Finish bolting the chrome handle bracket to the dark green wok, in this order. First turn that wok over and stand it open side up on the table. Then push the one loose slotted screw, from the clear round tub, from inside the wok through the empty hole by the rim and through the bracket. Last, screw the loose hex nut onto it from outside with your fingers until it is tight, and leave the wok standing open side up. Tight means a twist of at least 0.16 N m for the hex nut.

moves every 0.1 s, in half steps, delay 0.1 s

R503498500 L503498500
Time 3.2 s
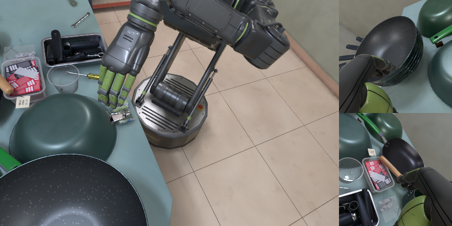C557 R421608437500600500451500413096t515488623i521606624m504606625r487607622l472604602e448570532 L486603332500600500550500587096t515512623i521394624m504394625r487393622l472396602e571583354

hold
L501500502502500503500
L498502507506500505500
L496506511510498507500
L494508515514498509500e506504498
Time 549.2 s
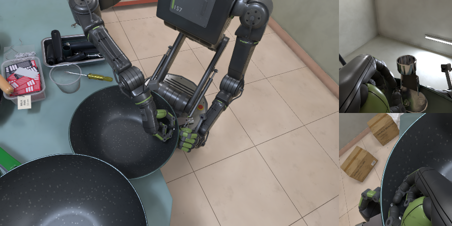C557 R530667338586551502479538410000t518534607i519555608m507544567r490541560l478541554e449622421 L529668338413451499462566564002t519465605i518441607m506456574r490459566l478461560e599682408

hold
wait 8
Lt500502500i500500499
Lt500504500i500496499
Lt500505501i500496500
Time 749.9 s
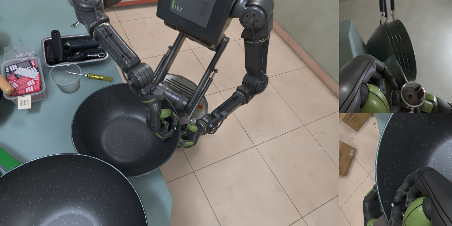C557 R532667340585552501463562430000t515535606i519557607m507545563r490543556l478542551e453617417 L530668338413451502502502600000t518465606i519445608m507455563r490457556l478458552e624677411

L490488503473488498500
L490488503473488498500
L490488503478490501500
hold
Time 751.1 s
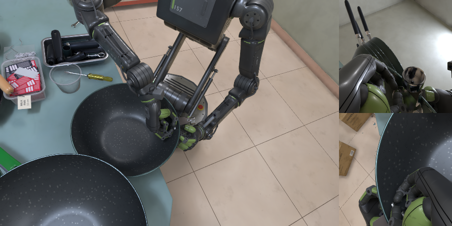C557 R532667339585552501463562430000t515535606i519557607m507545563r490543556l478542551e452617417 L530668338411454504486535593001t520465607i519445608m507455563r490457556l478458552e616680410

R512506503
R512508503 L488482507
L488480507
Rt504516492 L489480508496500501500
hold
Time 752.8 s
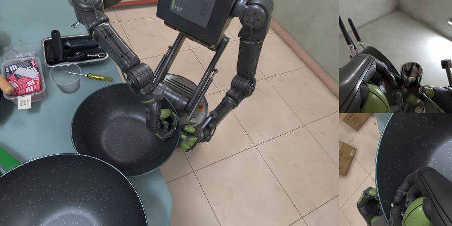C557 R532667339585552501464562430001t516535606i519556607m507545563r490543556l478542551e453617417 L530668338411454503478548585001t520465607i519445608m507455563r490457556l478458552e612681409

hold
L488480507
R510508503
L489480508
R510510503
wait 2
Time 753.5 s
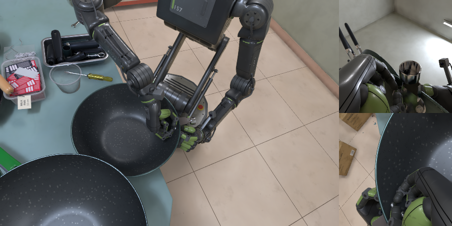C557 R532667339585552501464562430001t516535606i519556607m507545563r490543556l478542551e453617417 L530668338411455503477551583001t519465607i519444608m507455563r490457556l478458552e611681409

L489478508490496503500
L487478510484494502500
L486480508486496501500
L486480508
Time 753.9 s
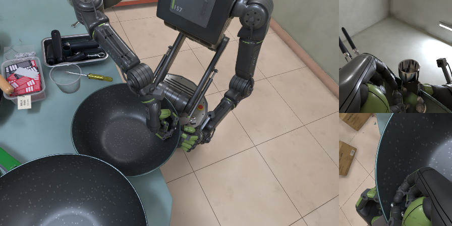C557 R532667339585552501464562430001t516535606i519556607m507545563r490543556l478542551e453617417 L531668338411455503474555579001t519465607i519444608m507455563r490457556l478458552e610681409

hold
hold
R508506504t502508496i502493496 L489486506t501486492i503513492
R505502504t500499500i500499500 L491490504t501500500i500501500
R505500504i500501500 L492494503t500502500i500498500
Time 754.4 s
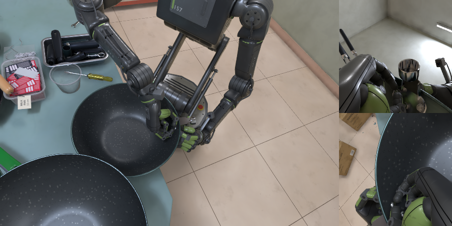C557 R532667340585552501464562430001t516535606i519556607m507545563r490543556l478542551e453617417 L531668338411455503474557578001t519466607i519445608m507455563r490457556l478458552e610681408

R502496503 L497496502t500504500i500495500
L501498502
R500494503 L505502504i499497501
R498494501 Lt500502500
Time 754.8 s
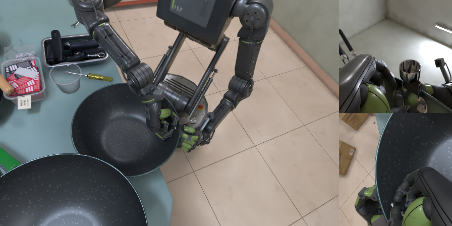C557 R532667340585552502464562430002t516534605i519557607m507545563r490543556l478542551e453617417 L531668338411455504474557578007t519469606i518440608m507455563r490457556l478458552e609681408

Ri499500500 Lt499498500i499498500m500501504r500502503l501502502
Rt500501500 Lm500500506r500501503l500501503
Lt499498500i500499499m500500506r500502507l501502505
Ri500502500m500499503r500498502l500499502 Lt499499500m499500506
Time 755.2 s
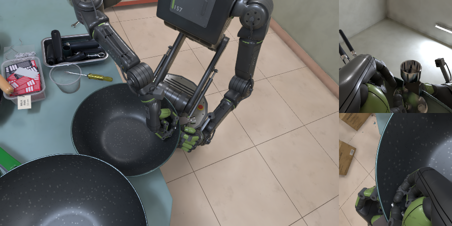C557 R532667340585552502464562430002t516534606i518557607m507545563r490543556l478542551e452617417 L531668338411455504474557578006t519468607i518438609m507455568r490458559l478460554e610681408

Rt501500500m500499506r500499504l501498503 Lm499501505r500500503l500500503
Rt501500501m500500506r500497504l501498506 Lr500500502l500500502
Rm500500506r500499505l500500504 Lr500500502
Rm499500505r500500504l500500503 Lm500500501l501500501
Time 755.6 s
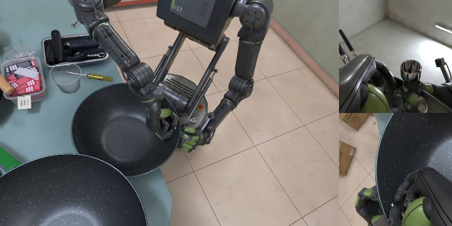C557 R532667340585552502463562430002t517535606i518559607m507544569r490540560l479540556e452617417 L531668338411455504474557578005t518468607i518438608m506456573r490459564l478461558e610681408

Rt501500500m500499504r500500504l500500502 Ll501500501
Rm500500502r500500502 Lr500500501
Rm500500501r500500502l500500501
R497496502r500500502l501500501
R494496502m500500501 L502500503
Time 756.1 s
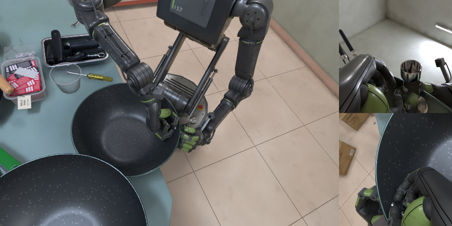C557 R532667340585552502463562430002t518535606i518559607m506544574r490540565l478540558e452617417 L531668338411455504474557578005t518468607i518438608m506457574r490459566l479461559e610681408

R491494502 L507502502
R488490501l500499501 L510504500
R483486500 L514506499
R473482500e486488508 L519508496
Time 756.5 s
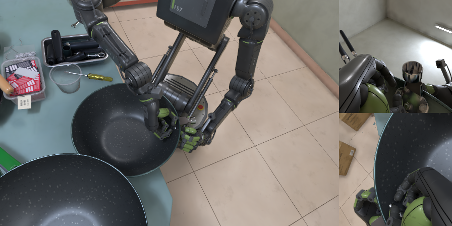C557 R530666340585552501464562430002t518535606i518559607m506543574r490540566l479539559e452616417 L533669338411455504474557578005t518468607i518438608m506457574r490459566l479461559e610681408

R461478502e480484513 L524510489
R452474506500500503500 L530514480
R441468515498504504500 L535516473
R431464525498506507500 L540514467
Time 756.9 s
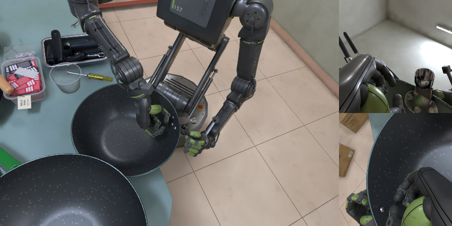C557 R522661340585553501463561430002t518535606i518559607m507543574r490540566l478539560e447613420 L538672335411455504474557578005t518468607i518438608m506457574r490459566l479461559e612680406

R422464536497508510500 L550506470
R419464546497510512500e445460557 L557496479
R418468557496512515500e447456565 L566490491
R421474565496514518500 L569484498
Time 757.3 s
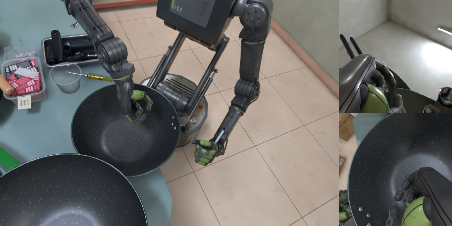C557 R505654347581559494454557432002t518535606i518559607m507543574r490540566l478539560e436606431 L549674328411455504474557578005t518468607i518438608m506457574r490459566l479461559e615677401

R425478569494516519500 L564482502
R426482571496516521500 L552484503
R427486573496516521500 L535490503
R430492573496516521500e470484580 L516492501
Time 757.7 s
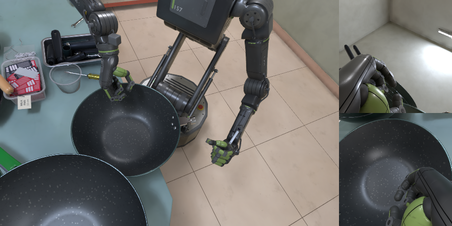C557 R488650361569570483438546437002t518535606i518559607m507543574r490540566l478539560e426599449 L563671328411455504474557578005t518468607i518438608m506457574r490459566l479461559e624674403

R437504573496518521500e477488575
R447520573494520522500 L498498501
R459540569494520525500
R469554561495518526500
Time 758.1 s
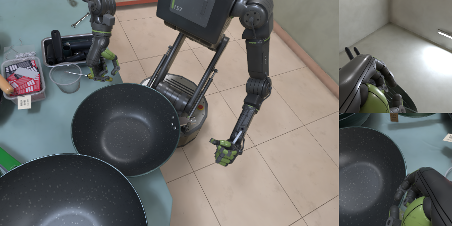C557 R473652377553579470423532445002t518535606i518559607m507543574r490540566l478539560e420598466 L565670328411455504474557578005t518468607i518438608m506457574r490459566l479461559e626674403

R485560546495518524500
R502562526494516519500
R514562509496514518500e511532444
R520562500498512517500
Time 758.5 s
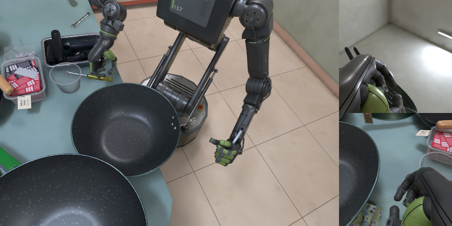C557 R469665387534585460412515456002t518535606i518559607m507543574r490540566l478539560e420605468 L565670328411455504474557578005t518468607i518438608m506457574r490459566l479461559e626674403

R522554496498510514500
R522548493496510511500
R520540490496508508500
R517534490499504506500e520542470
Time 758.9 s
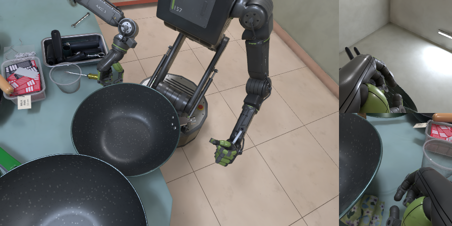C557 R473677385521587456407504464002t518535606i518559607m507543574r490540566l478539560e424614454 L565670328411455504474557578005t518468607i518438608m506457574r490459566l479461559e626674403

R516528491499502506500e516540481
R512522493e515530484
R508514494498502501500
hold
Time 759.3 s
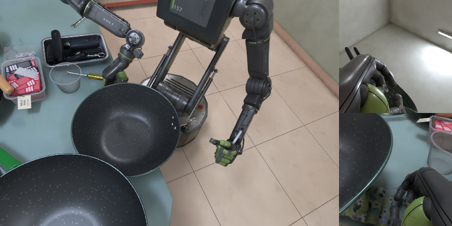C557 R476684383517588455406501466002t518535606i518559607m507543574r490540566l478539560e428622448 L565670328411455504474557578005t518468607i518438608m506457574r490459566l479461559e626674403

hold
hold
R498500501
R500504497501500502500
R502508496
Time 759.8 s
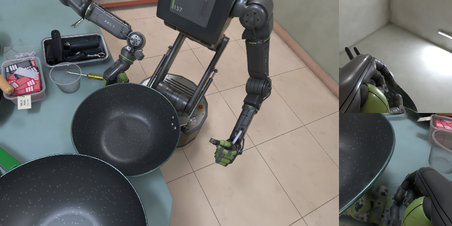C557 R476685382517587454406500467002t518535606i518559607m507543574r490540566l478539560e428623447 L565670328411455504474557578005t518468607i518438608m506457574r490459566l479461559e626674403

R502508496
R500508497
R502508499
R500506500
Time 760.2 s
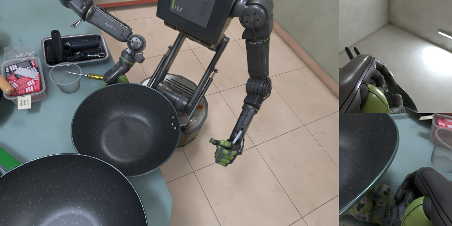C557 R477687381516588455406500467002t518535606i518559607m507543574r490540566l478539560e429624446 L565670328411455504474557578005t518468607i518438608m506457574r490459566l479461559e626674403

R498504501
R498504501e502512506
R501504502e502518509
R498498501e500500500
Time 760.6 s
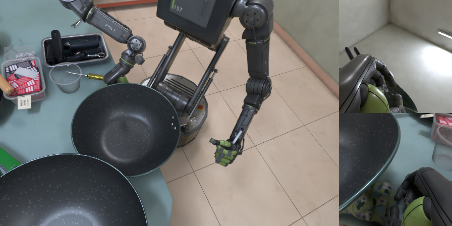C557 R477688381516588455406500467002t518535606i519559607m507543574r490540566l478539560e429626447 L565670328411455504474557578005t518468607i518438608m506457574r490459566l479461559e626674403

R498498501
Rt499499501
hold
hold
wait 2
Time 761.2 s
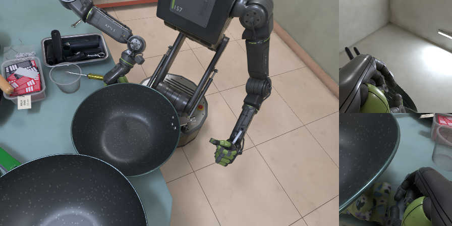C557 R477688381516588455406500467001t518535606i519559607m506543574r490540566l478539560e429626447 L565670328411455504474557578005t518468607i518438608m506457574r490459566l479461559e626674403

R500500500
R502502499500502500500
R502502496
R501502492499500498500
R502502489
R500502487497500500500i499500501
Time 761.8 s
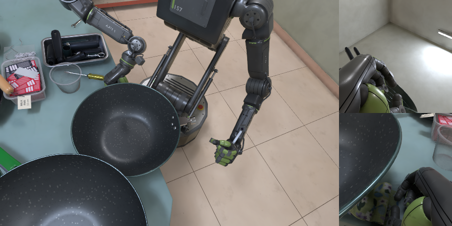C557 R477688380516587454406500467001t517535606i519559607m506543574r490540566l478539560e430626446 L565670328411455504474557578005t518468607i518438608m506457574r490459566l479461559e626674403

R502502486t500498502
R504502485497500500500
R502504483
R501504484499500498500
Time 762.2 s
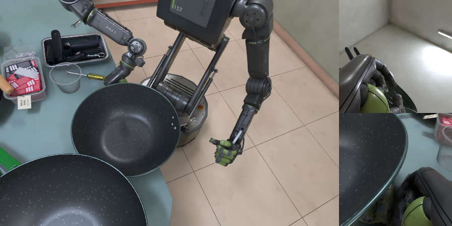C557 R477688377516587453406500467001t517535606i518559608m507543574r490540566l478539560e430627445 L565670328411455504474557578005t518468607i518438608m506457574r490459566l479461559e626674403

R502504489499500498500t501498502
R503504490
hold
hold
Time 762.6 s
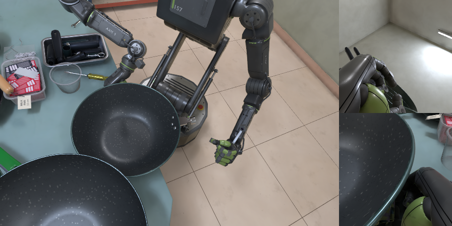C557 R478688375517586452406500467001t518535606i518559608m507543574r490540566l478539560e431627444 L565670328411455504474557578005t518468607i518438608m506457574r490459566l479461559e626674403

R499504498i500501501
hold
R499502498
R499500498t499498502
R497498500t499498501
R497494502t499498501i499501500
R495488506497500500500
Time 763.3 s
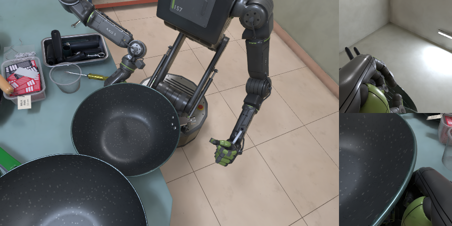C557 R478688375517586452406500467002t518534607i518559608m507543574r490540566l478539560e431627444 L565670328411455504474557578005t518468607i518438608m506457574r490459566l479461559e626674403

R490482513t499500500
R486476518t500501499i500499500e488484517
R482468523e480472523
R479462526500498497500t501501499
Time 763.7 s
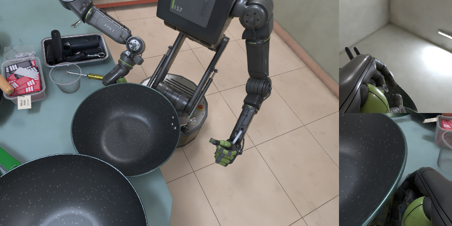C557 R476685377517586451406500467003t517533607i518560608m507544574r490540566l478539560e429625446 L565670328411455504474557578005t518468607i518438608m506457574r490459566l479461559e626674403

R473452528504494492500
R470440527506490488500
R471430524508486484500
R470424520510482480500e472434586
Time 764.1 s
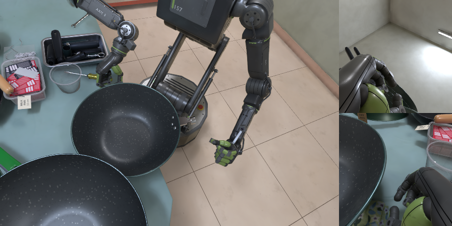C557 R471674383524586454407506463002t518534606i518559608m507544574r490540566l478539560e423617458 L565670328411455504474557578005t518468607i518438608m506457574r490459566l479461559e625674403

R472420516509482478500
R477418512507482480500
R480426507506484481500
R486442505504488485500
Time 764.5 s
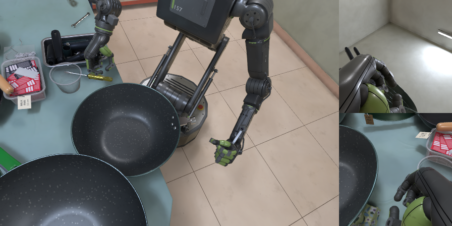C557 R466657387542583464415522452002t518534606i518559608m507544574r490540566l478539560e419604476 L565670328411455504474557578005t518468607i518438608m506457574r490459566l479461559e625674403

R494468502501494492500
R498490501500498497500
hold
hold
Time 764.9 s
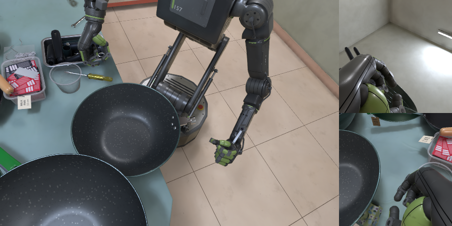C557 R464649388550580468420529447002t518534606i518559608m507544574r490540566l478539560e419602482 L565670328411455504474557578005t518468607i518438608m506457574r490459566l479461559e626674403

hold
hold
R502500499
hold
hold
R500500500
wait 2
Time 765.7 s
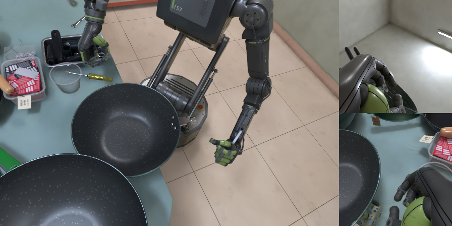C557 R464650388550580468420529447002t518534606i518559608m507544574r490540566l478539560e419602481 L565670328411455504474557578005t518468607i518438608m506457574r490459566l479461559e626674403

R498494501t499488500i499512499 L506496501t499512500i499488500
R495488504t498480504i497523505 L512492499t497518506i497478509
R492484503t498479512i496530516 L516490498t498521514i497470517
R490482503t499475517i499535514 L519488498t499528516i499468513
